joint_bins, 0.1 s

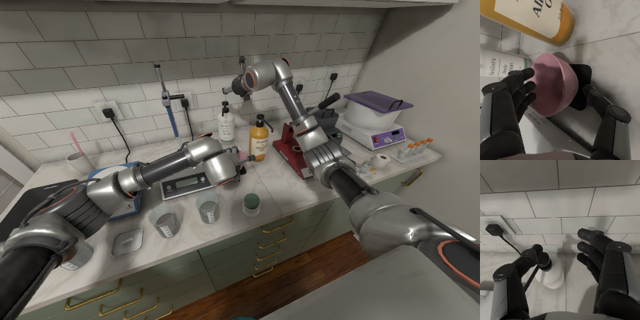R joints 66 25 -22 79 -150 72 -78, 835 -254 264, 89 8 -45, 9 -100 0, 57, tips 0 -38 145, 23 36 146, 0 36 147, -23 36 147. L joints 73 3 -78 92 -150 71 -100, 596 -174 51, 68 -40 -62, -69 -4 -73, 79, tips 0 48 145, 23 -48 147, 0 -48 147, -23 -48 147. Torso joints 667. Camera 128 -28 505, 71 -25 -66, -34 -94 0

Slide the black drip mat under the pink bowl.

128 128 128 128 128 128 128 114 128 128 128 128 128 128 128 128 128 128 128 128 128 128 128 127 128 127 127 167 128 128 128 128 128 128 128 128 128 128 128 128 128
